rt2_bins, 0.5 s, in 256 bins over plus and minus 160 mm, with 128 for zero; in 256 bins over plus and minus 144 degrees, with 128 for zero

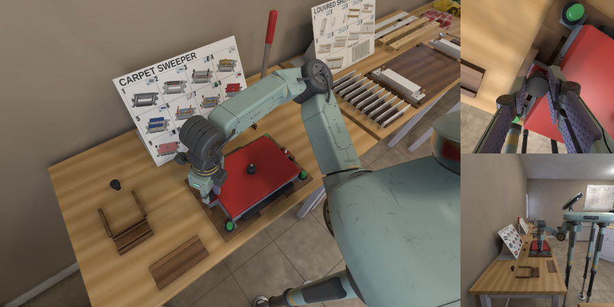R 397 327 89, 0 0 -100, 74 -67 0, 26. Base. Camera 108 359 694, 55 -17 -82, -26 -96 2

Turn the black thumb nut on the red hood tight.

0 128 128 128 128 128 74 212 128 128 128
